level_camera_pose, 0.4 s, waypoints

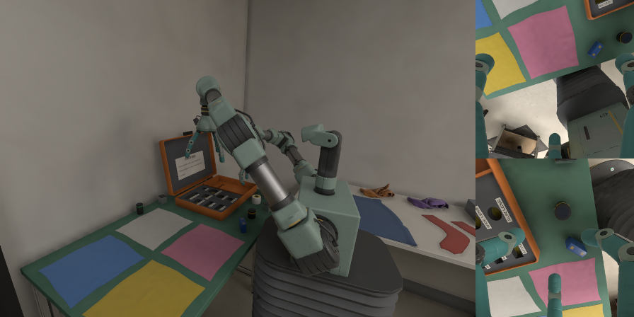R 74 414 1025, 1 100 0, 23 0 -97, 73, tips 0 -47 147, 38 22 147, -38 22 147. L -103 226 814, 0 100 0, 32 0 95, 142, tips 0 82 147, 71 -41 147, -71 -41 147. Base. Camera 622, 1 28 96, 100 -4 0
R519604506501600500523500403073t500500500i500500500m500500500 L474557453500600500532500595142t500500500i500500500m500500500 B500500500

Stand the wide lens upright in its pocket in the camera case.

R522625505501600500567500426069t500505500i499499500m501499500
